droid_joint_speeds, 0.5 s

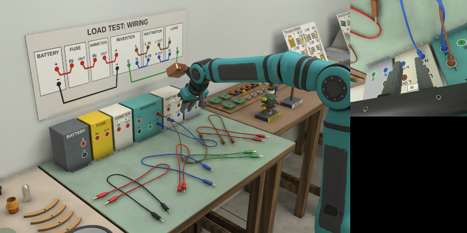R joints 25 2 104 -4 44 8, 707 -317 115, 44 -26 -86, 52 85 1, 24. Camera 106 1005 742, 40 -82 -42, -90 -44 0

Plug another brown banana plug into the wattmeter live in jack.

[0.02, -0.05, 0.21, -0.15, 0.00, 0.42, 0.78]
